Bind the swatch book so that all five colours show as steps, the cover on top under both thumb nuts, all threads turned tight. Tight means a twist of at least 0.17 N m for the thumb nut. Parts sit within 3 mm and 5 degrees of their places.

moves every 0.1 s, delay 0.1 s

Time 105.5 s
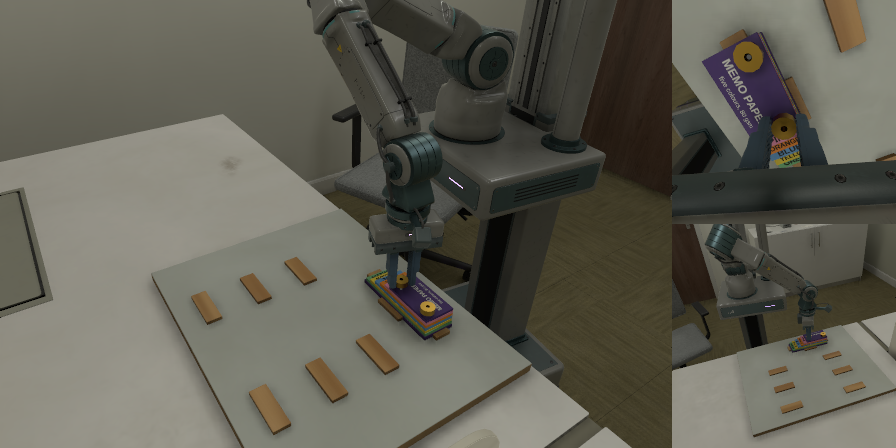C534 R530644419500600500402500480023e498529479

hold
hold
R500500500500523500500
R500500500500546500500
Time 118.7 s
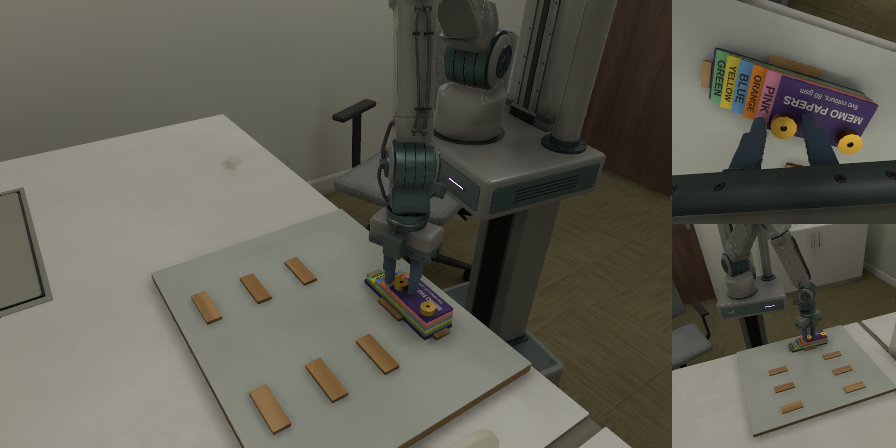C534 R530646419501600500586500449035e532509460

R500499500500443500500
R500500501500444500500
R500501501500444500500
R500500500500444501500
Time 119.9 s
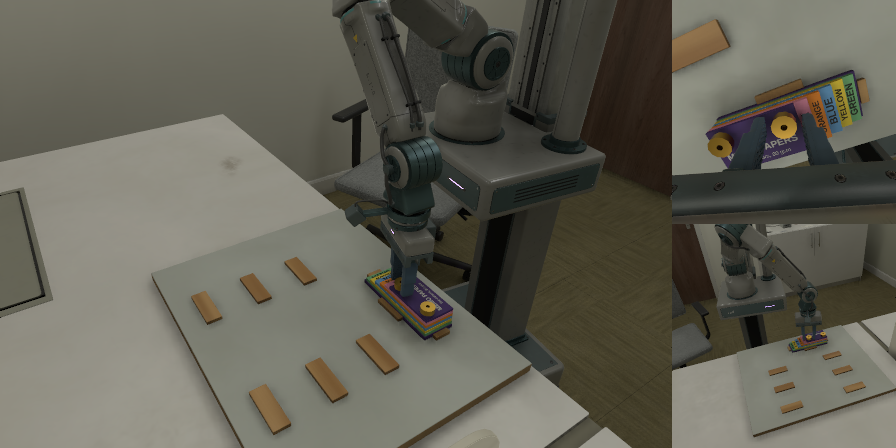C534 R530645419500600500462500593035e507521473

R500500500500443501500
R500500500500444501500
R500500501500444500500
R500500500500447500500e487514508
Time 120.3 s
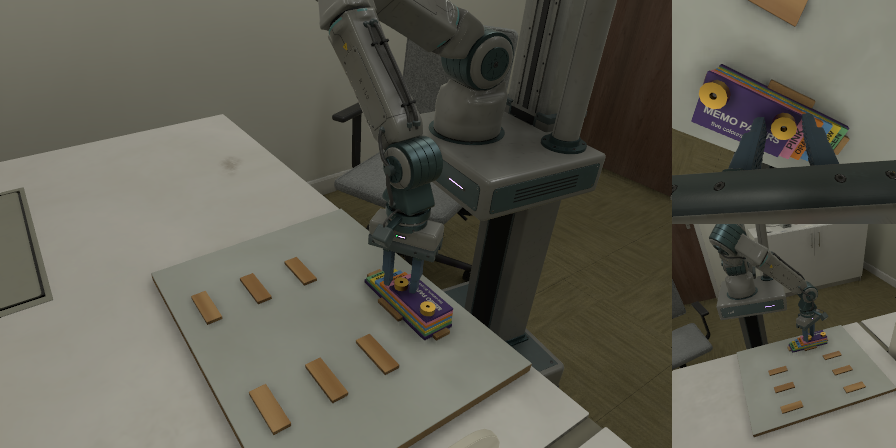C534 R530645419500600500406500534035e501526476

R500500500500466500500
R500500500500491500477
R501500500500521500500
R500500500500544500500
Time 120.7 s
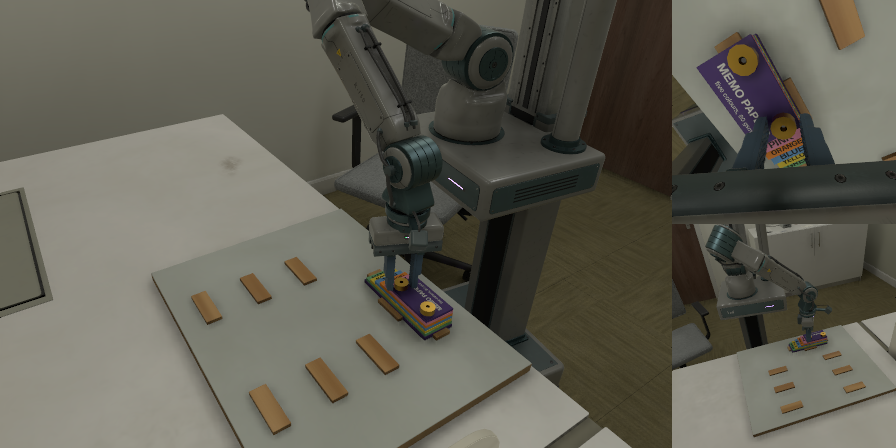C534 R530645419500600500401500486023e498530478

R500501500500555499500
R500501500500557499500e511489494
R500501500500557500500
R500501500500557500500
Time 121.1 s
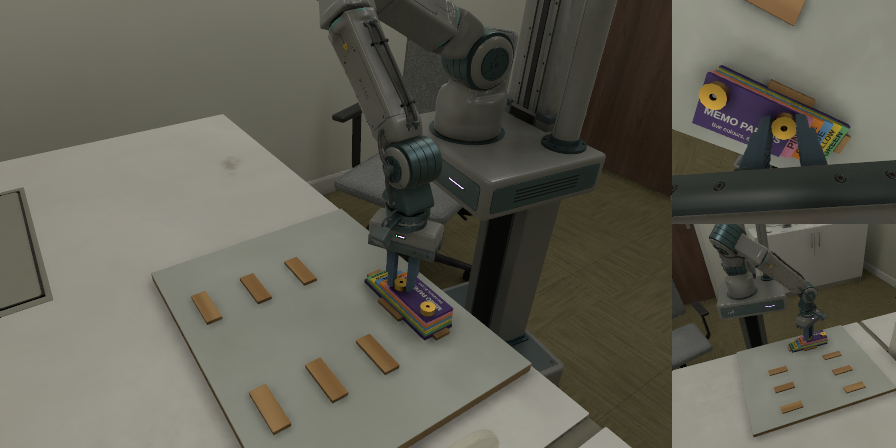C534 R530645419500600500416500555022e502525476

R500501500500557500500
R500501500499557500500e514488492
R500501500499557500500
R500501500500557499500
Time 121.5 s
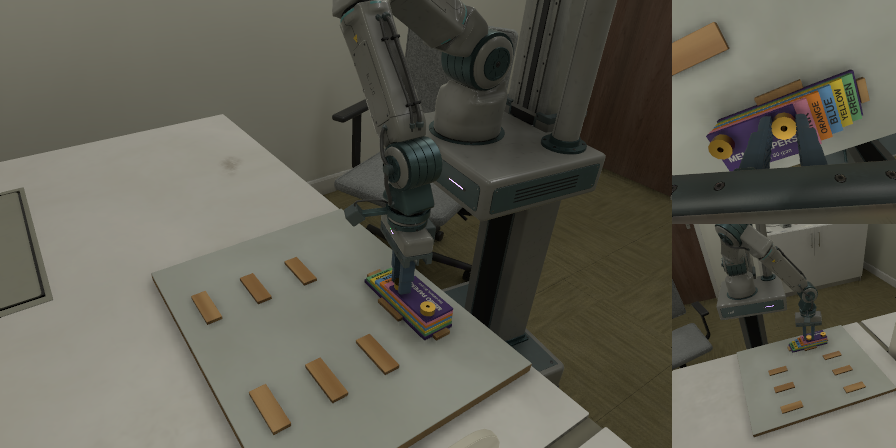C534 R530645419500600500484500599022e509519472

R500501500500557499500
R500501500500557500500
R500501500500557500500
R500501500500557500500
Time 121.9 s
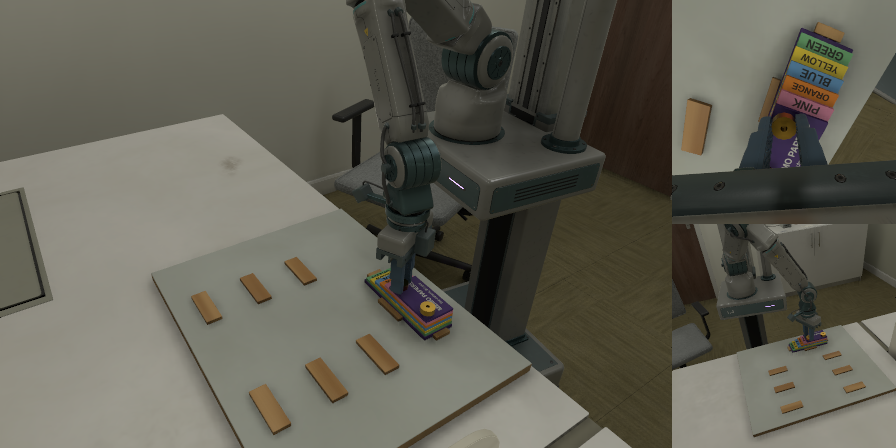C534 R530645419500600500562500578022e516515468

R500501500500557500500
R500501500499557500500
R500501500499556500500
R500501500500556499500
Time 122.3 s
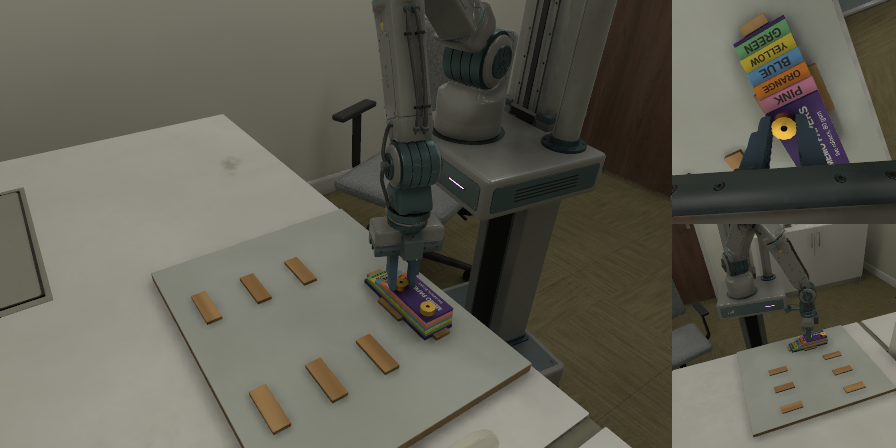C534 R530646419500600500600500506022e526511463

R500501500500557499500
R500501500500557499500
R500501500499557500500
R500501500499557500500
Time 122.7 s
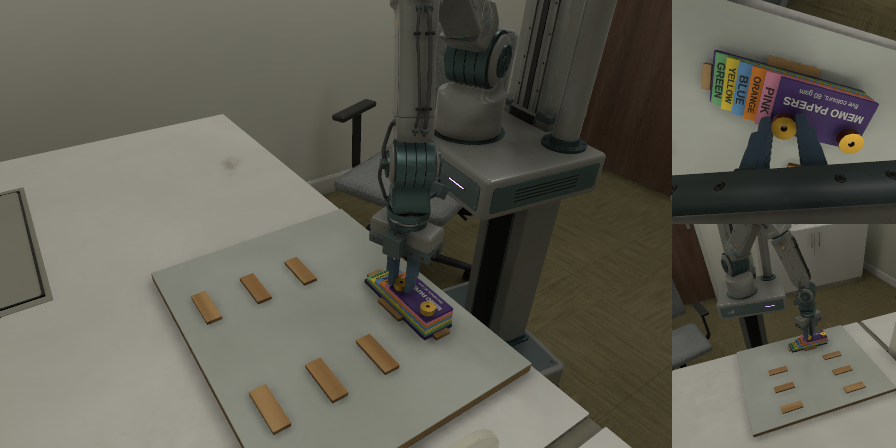C534 R530646419500600500572500431022e534508459

R500501500499556499500
R500501500499556499500e514499493
R500501500500557500500
R500501500500557500500
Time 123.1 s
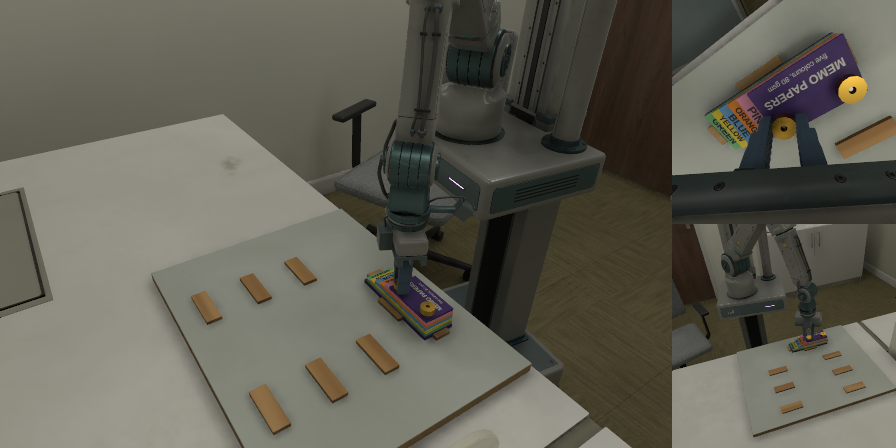C534 R530646419500600500497500400022e542508455

R500501500500556500500
R500501500500556500500
R500501500499557500500e515502494
R500501500499557500500
